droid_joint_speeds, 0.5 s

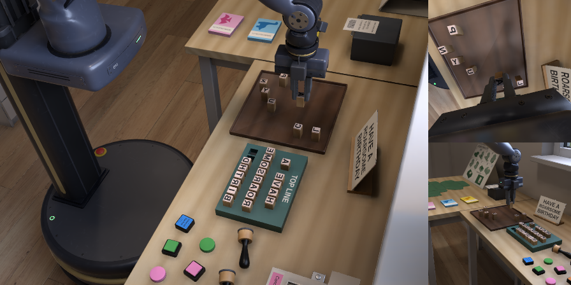R joints -3 63 62 0 54 89, 631 32 91, 1 0 -100, 100 6 1, 17. Torso joints 547. Base. Camera 850 -839 869, -33 62 -72, 92 37 -10

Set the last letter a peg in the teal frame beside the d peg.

[0.42, -0.16, 0.36, 0.01, -0.20, -0.32, 1.00, 0.000, 0.000, 0.000, 0.000]
